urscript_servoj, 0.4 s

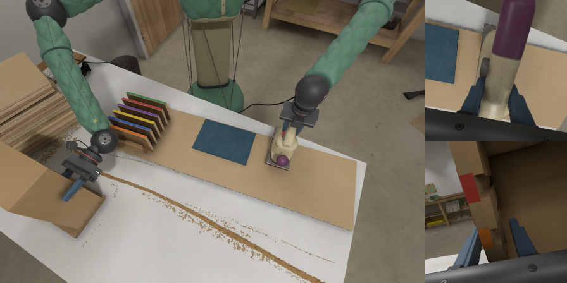R joints 92 46 -121 75 -7 -62 -58, 1076 -553 1015, 86 -52 0, -52 -86 0, 41. L joints 95 39 -104 85 -85 80 -159, 899 224 989, 0 0 -100, 42 91 0, 34. Torso joints 707. Base. Camera 1306 -76 1669, -49 1 -87, 8 100 -3
servoj([1.6073, 0.8029, -2.1032, 1.3112, -0.1306, -1.0819, -1.0087]) # right
rq_move(159) # right
servoj([1.6663, 0.6752, -1.8076, 1.4922, -1.4908, 1.3918, -2.7777]) # left
rq_move(175) # left
set_torso([0.707])
set_base([0.000, 0.000, 0.0000])

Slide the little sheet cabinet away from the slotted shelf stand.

servoj([1.6049, 0.8009, -2.1012, 1.3018, -0.1306, -1.0737, -1.0070]) # right
rq_move(234) # right
servoj([1.6711, 0.6754, -1.8063, 1.4934, -1.4884, 1.3988, -2.7795]) # left
rq_move(198) # left
